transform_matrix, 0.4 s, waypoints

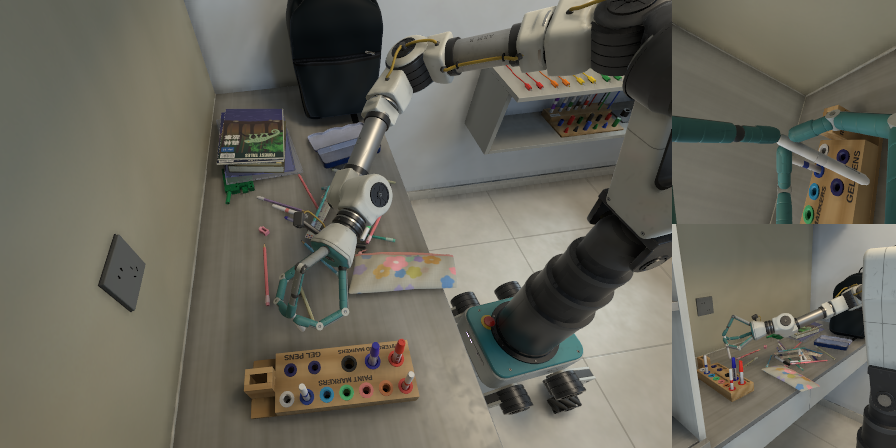R 675 29 158, 69 71 -17, -12 -12 -99, 9, tips 0 -10 167, 10 6 167, -9 6 167. Base. Camera 621 250 697, -12 -60 -79, -97 23 -3
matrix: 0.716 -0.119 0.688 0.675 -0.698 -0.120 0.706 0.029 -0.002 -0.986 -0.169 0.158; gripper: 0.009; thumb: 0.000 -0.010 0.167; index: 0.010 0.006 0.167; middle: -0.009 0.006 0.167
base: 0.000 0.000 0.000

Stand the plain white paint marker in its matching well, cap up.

matrix: 0.648 -0.035 0.761 0.703 -0.762 -0.022 0.648 0.109 -0.006 -0.999 -0.041 0.151; gripper: 0.000; thumb: 0.000 -0.008 0.166; index: 0.006 0.004 0.165; middle: -0.006 0.004 0.165
